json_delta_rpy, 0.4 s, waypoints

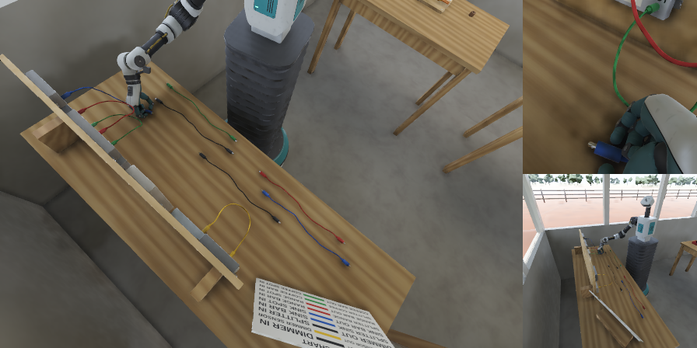R 445 -366 -4, -4 43 -90, 100 10 0, 13, tips 17 27 106, 17 66 107, 7 44 74, -10 41 66, -22 39 59. Base. Camera 892 315 1009, -39 -8 -92, -44 89 11

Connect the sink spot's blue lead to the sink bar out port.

{"arm": {"position": {"x": -0.9, "y": 0.1, "z": -2.0}, "rotation": {"roll": 0.1, "pitch": 0.2, "yaw": 0.0}, "grip": 0.06, "thumb": {"thumb_x": 0.0, "thumb_y": 5.0, "thumb_z": 1.0}, "index": {"index_x": 1.0, "index_y": -5.3, "index_z": 0.3}, "middle": {"middle_x": 0.0, "middle_y": 0.1, "middle_z": 0.2}, "ring": {"ring_x": 0.0, "ring_y": 0.0, "ring_z": 0.1}, "little": {"little_x": 0.9, "little_y": 0.5, "little_z": 0.1}}}
